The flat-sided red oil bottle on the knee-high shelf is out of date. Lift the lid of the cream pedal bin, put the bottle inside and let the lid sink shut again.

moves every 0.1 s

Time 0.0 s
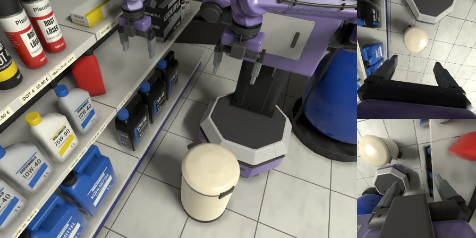C550 R463630435500600500408500540094e539543451 L537614384500600500592500460094e620565379

hold
R498508499498501501500 L497504499500498496500
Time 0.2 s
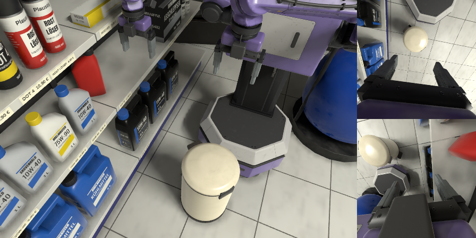C550 R463630434500600500408500540094e539543451 L537614384500600500592500460094e620565379

R494521497496502504500 L491511498501496490500
R489538495493504506500 L485521499503493485500
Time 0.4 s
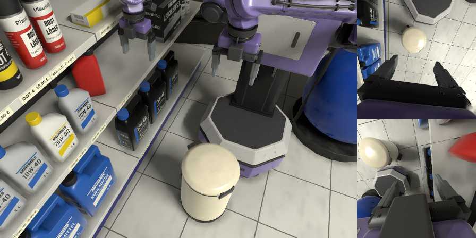C550 R462634434498600497409499541094e538543451 L535615384506600501592495462094e617565380

R483552493489506508500 L481530502505491483500
R479561491486508510500e461502498 L482537505507489485500
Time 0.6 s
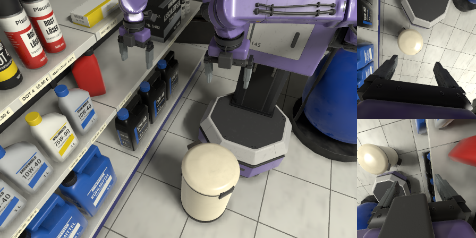C550 R459642433494599491411498545094e534543450 L532621384516599505593487467094e609568383

R476564491485509511500 L484542507508487488500
R471563492484512512500 L486547510509486493500
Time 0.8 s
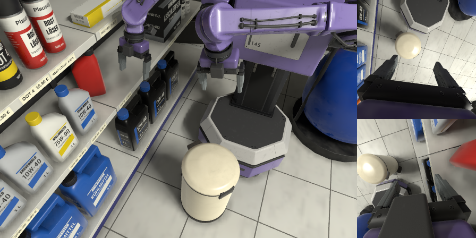C550 R455653431487598483413497549094e527543450 L530628385522597511595482473094e603572385

R466560492484515512500 L487552513511484496500
R463550492486520512500 L487558517511483499500
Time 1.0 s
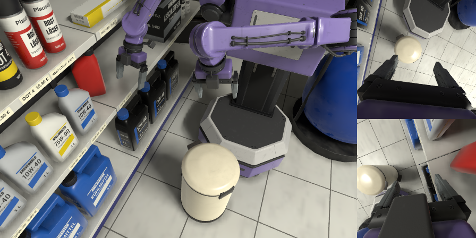C550 R449663429479595475418497557094e514544454 L527636387522596519596481481094e599578384

R463535492490524513500 L486562519511481500500
R466517493494527514500 L485565521510481502500
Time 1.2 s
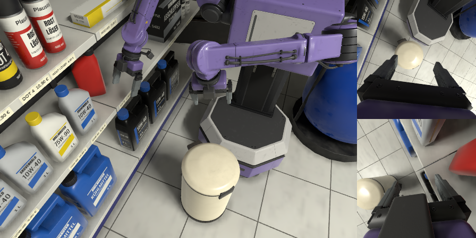C550 R443669428469591474426495568094e501546461 L525647390520594527598482490094e598585381

R471501495498529516500e469510528 L485566520508481502500
R476488499499531519500e482506521 L485566520506482503500
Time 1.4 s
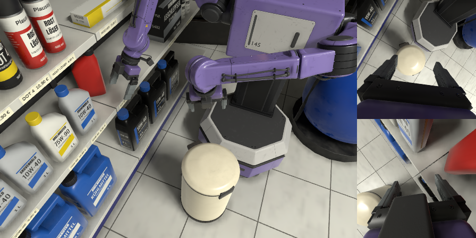C550 R439669427458588479439490579094e495548466 L523658394516593533599483500094e597593379

R480478502498531523500e492503513 L486567518504482503500
R486471507495531527500e500500503 L487567517502483504500
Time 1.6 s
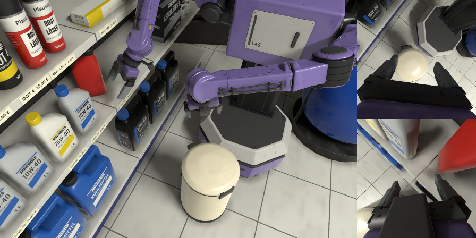C550 R435666428444582487456483588094e494549468 L520669397512592537598484509094e596600378

R491466510492530531500 L489567515501484504500
R495462514491530533500 L491566514500485504500
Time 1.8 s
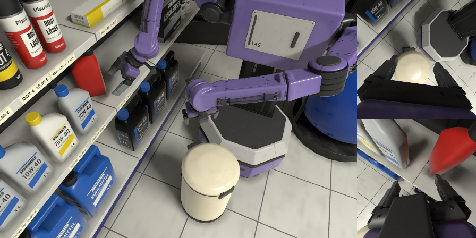C550 R434660430429570495475481595094e494548468 L518680399507592538597486518094e596607378

R498461519491530534500 L492566513498485505500
R499460524491529533500 L494567512497485505500
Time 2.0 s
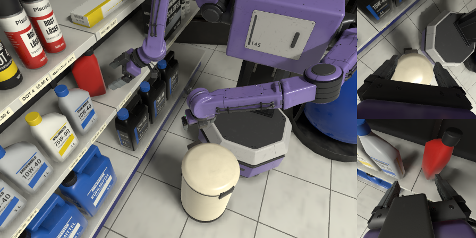C550 R434654433417556505495483598094e497548463 L517691402502593538596488526094e596614378

R498460529491528533500 L497568511496485505500
R490464533491524530500 L499569509495486506500
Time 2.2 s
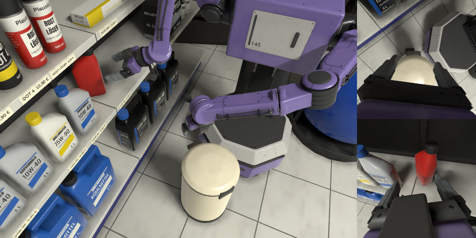C550 R433647438410541516513489599094e501548458 L517702404496593536593490535094e597620378

R478472534493520525500 L501569509494486506500
R467481531495514518500 L502561507494488506500e505529505
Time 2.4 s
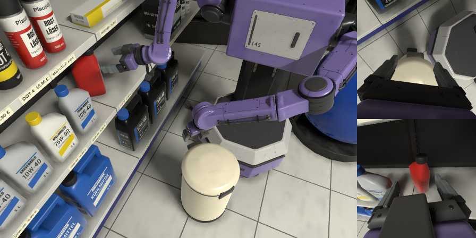C550 R429643443408529524524496597094e503549453 L517713405491594532591494542094e598627379

R462490526497509511500 L503549506495491505500e504522505
R469495519 L503532503497494504500
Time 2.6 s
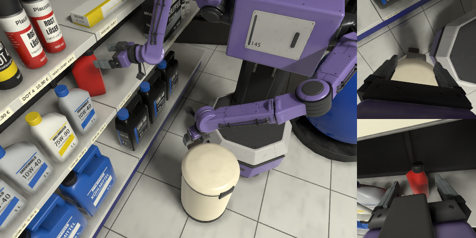C550 R423641447407524529529499596094e501550452 L517721406487595529588498547094e599631380

R481498511 L502517502
R492499504500500501500
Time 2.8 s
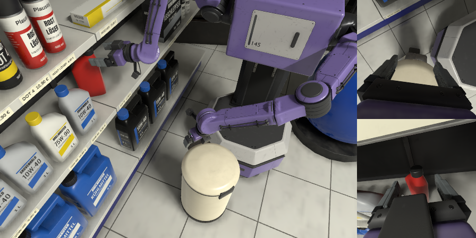C550 R420641449407524529530500595094e499551452 L517724406485595529588499548094e599633380

hold
hold
R499500501 L500502500
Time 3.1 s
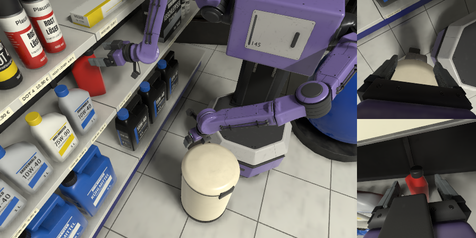C550 R420641449407523529530500595094e499551452 L518724406485595528587499548094e599633380

R493500503 L499510503501500501500
R485501506500501501500 L498521507502500502500
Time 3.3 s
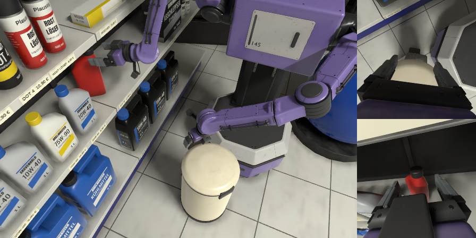C550 R419641449407523529530500595094e498551452 L517725406485595529587499548094e599633381

R476501509 L496529510503501503500
R470501510 L496532511503501503500
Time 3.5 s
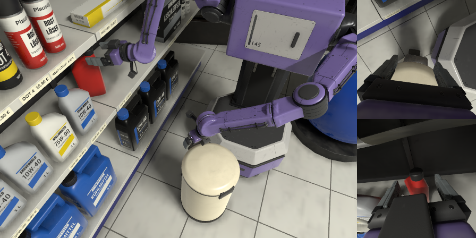C550 R416641451407523529530500595094e497552452 L517729408484594530588500548094e599637383

R472500510 L496527509503500502500
R477500508 L497519507
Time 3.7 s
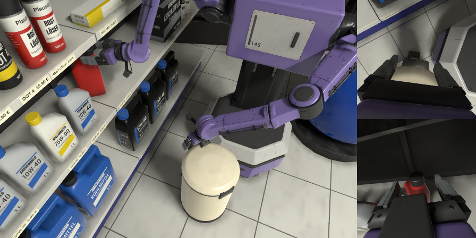C550 R411642452407523530531500595094e494554453 L516734410482593532588500548094e598641386

R486499505 L498511503
hold
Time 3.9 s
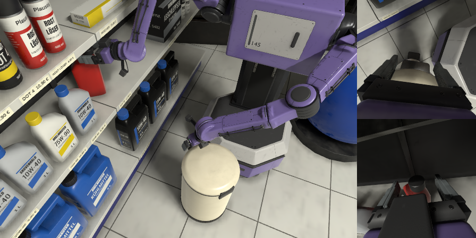C550 R407642453407523530531500595094e493554453 L516737410482593533588500548094e598643388

hold
R500500500500500500460 L500500500500500500474
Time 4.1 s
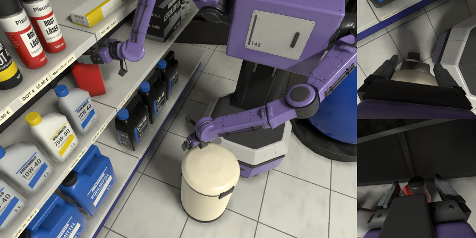C550 R407642454407523530531500595094e493554454 L516737410482593533588500548094e598643389

R500500500500500500460
R500500500500500500460
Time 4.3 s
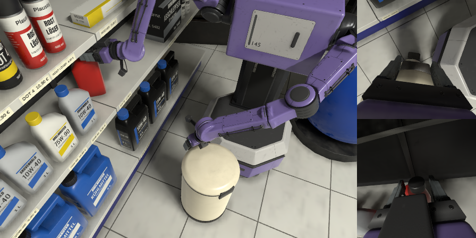C550 R407642454407523530531500595054e493554454 L516737410482593533588500548076e598643389

R500500500500500500460
R501500500500500500490
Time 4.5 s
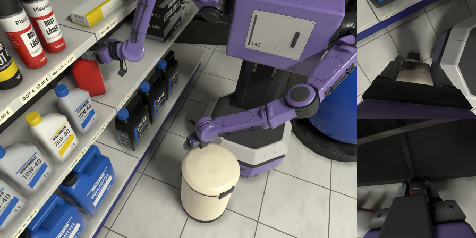C550 R407641453407522530531501595042e493554454 L516737410482593533588500548076e598643389

R501500500501500499490
R500500500501500499490 L500500500500500500490
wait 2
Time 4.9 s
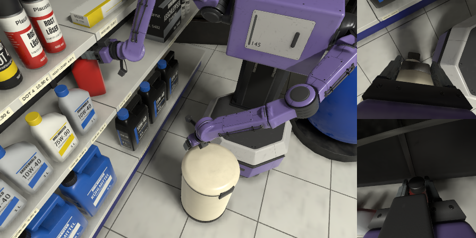C550 R407641453407522530531502595042e493554454 L516737410482593533588500548076e598643389

hold
hold
R502497500 L500492500
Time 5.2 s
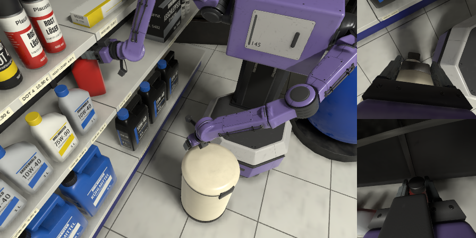C550 R407641453407523529531502595042e493554454 L516737411482593533588500548076e598643389

R503494499 L501484499
R505491499 L501477499
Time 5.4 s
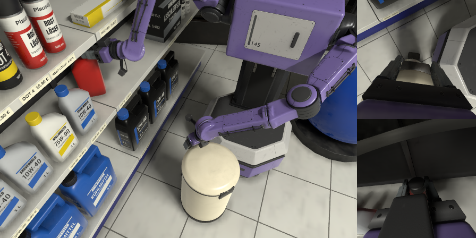C550 R407641453407523529530501595040e493554454 L516734410482593533588500548076e598642387

R505489499502500500490 L501476498499500500500
R504490499501500500490 L501482499
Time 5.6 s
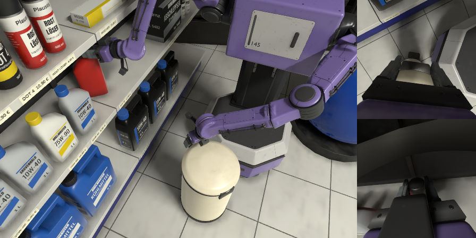C550 R408640453407523530530500595039e494553455 L516731410482593532588500548076e599640384

R503492499500500501490
R502495500500500501490 L500495500
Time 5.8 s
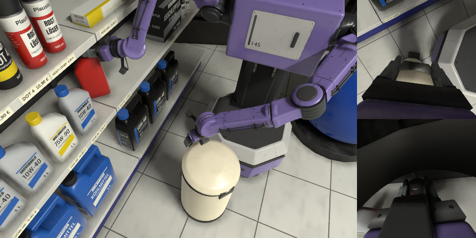C550 R408639453408524530530500595039e495552455 L516729410482593532588500548076e599638383

hold
hold
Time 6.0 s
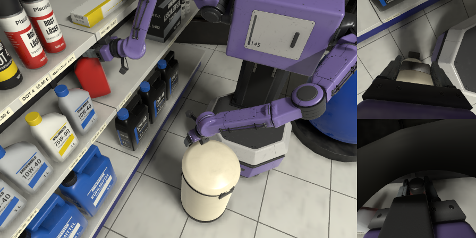C550 R408639453408524530531499595039e495552455 L516729410482593532588500548075e599638383

hold
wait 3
R507493496499500504500 L501491499
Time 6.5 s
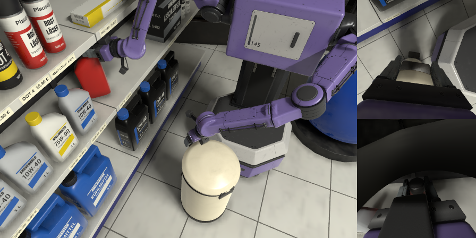C550 R408639453407524530530499595039e495552455 L516729410482593532588500548075e599638383

R514490491499500507500 L502482498499500500500
R526487484499499508500 L504468494498500499500
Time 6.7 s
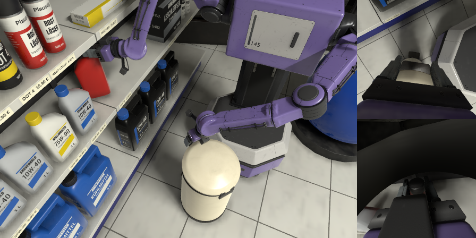C550 R410638452407521530530501595039e496552454 L516727410482593532588500548075e600636382

R536488478498499508500 L506457490
R544489471498498506500 L509446484497501498500
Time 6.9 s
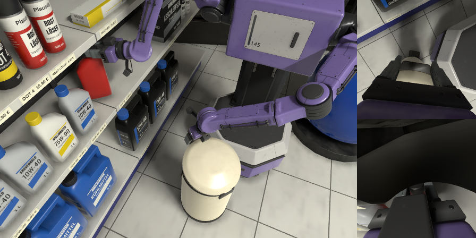C550 R415637449406518529530502595039e499551451 L517721408483594530587500549076e601632379

R549492466498498504500 L513439478497501498500
R550494465499497501500e525494490 L516436471496501498500
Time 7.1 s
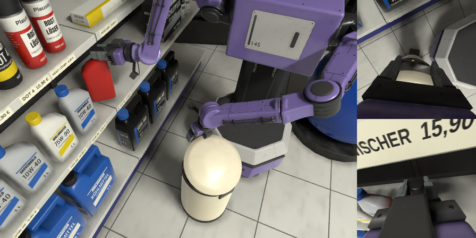C550 R422636444405516528529504596039e504550448 L519712405484594529587500548075e603626375

R549495466499496500500e523494493 L520437465
R547496468500496500500e522495494 L522441460500500500500
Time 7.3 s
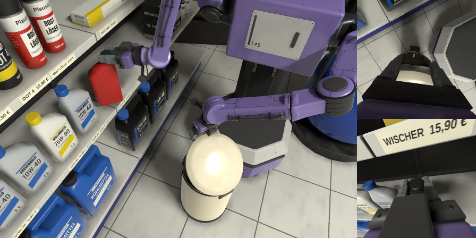C550 R430635438405517526527504596039e508549447 L521701400485595527588500548075e607618370

R545497470500496500500 L524446456503500502500
R542499472501496500500 L526451453508500504500
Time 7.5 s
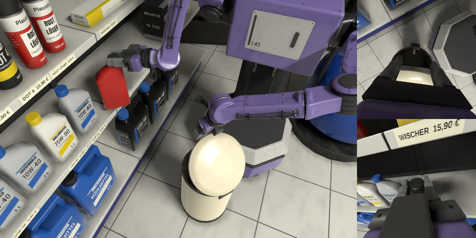C550 R438635433404518524525503597039e511548447 L525692393484594529588500548075e613613366

R539502475500496500500 L528456449513500507500
R536507477500495500500 L529461447517499509500
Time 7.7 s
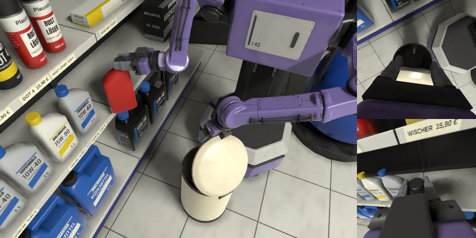C550 R444635428404518522522503597039e514548445 L530685385481592535588500547075e621611363

R534511478500495500500 L530466445519499510500
R533514480501496500500 L531473442520499510500
